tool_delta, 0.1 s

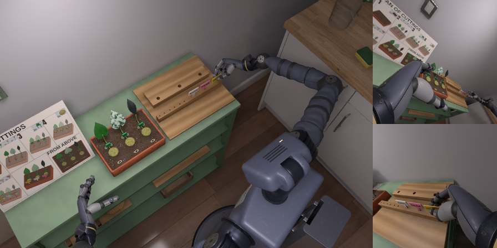R 168 1392 1001, -64 63 -45, -58 0 81, 0, tips 15 39 124, 24 53 125, 6 53 125, -10 40 61, -21 40 55. L -265 1226 404, 61 19 77, 79 -6 -61, 96, tips 15 12 123, 21 -106 124, 4 -106 125, -13 -107 122, -28 -104 102. Base. Camera 1480, 2 88 47, 100 -2 0

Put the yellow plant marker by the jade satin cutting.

R501500499500500500501t501512496i499494498m499495497r500500498l500500498 L500500500 B500500500
